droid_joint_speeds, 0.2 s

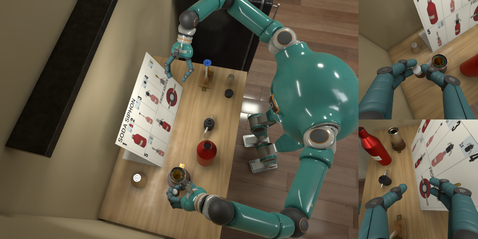R joints 109 81 -52 100 112 -68 78, 578 -152 1051, 33 59 -73, 87 -49 0, 46, tips 0 -32 146, 12 31 146, -12 31 147. L joints 97 79 -29 78 97 -83 54, 655 326 1081, 53 -42 -74, -79 -56 -25, 10, tips 0 13 145, 12 -11 145, -12 -16 147. Torso joints 359. Base. Camera 616 454 2028, -2 -38 -92, -99 15 -5

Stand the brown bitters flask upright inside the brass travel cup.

[0.00, 0.00, 0.00, 0.00, 0.00, 0.00, -0.01, 0.63, 0.000, 0.000, 0.000, 0.000, 0.000, 0.000, 0.000, 0.000, 0.000, -0.03, -0.04, -0.02, 0.35, -0.11, 0.10, 0.33, 1.00, 0.000, 0.000, 0.000, 0.000, 0.000, 0.000, 0.000, 0.000, 0.000, 0.000, 0.000, 0.000, 0.00]
